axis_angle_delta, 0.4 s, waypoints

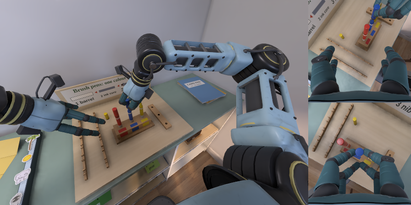R 436 -124 188, 36 21 -91, 50 -87 0, 12, tips 19 -14 131, 19 14 131, -19 6 130, -19 -5 130. L 421 37 210, 29 -49 -82, -86 -51 0, 112, tips 18 65 131, 19 -65 131, -19 -65 131, -19 65 131. Base. Camera 125 -43 470, 64 -38 -67, -51 -86 0

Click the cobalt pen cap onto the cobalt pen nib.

right position: 0.0 0.0 -2.1; rotation: 0.97 0.10 -0.22 0.1; gripper: 0.0; thumb: 0.0 0.8 -0.3; index: 0.0 -1.4 -0.6; middle: 0.0 -1.1 -0.6; ring: 0.0 1.1 -0.5
left position: 0.0 0.0 0.0; index: 0.0 0.0 0.0; middle: 0.0 0.0 0.0
base: 0.0 0.0 0.0
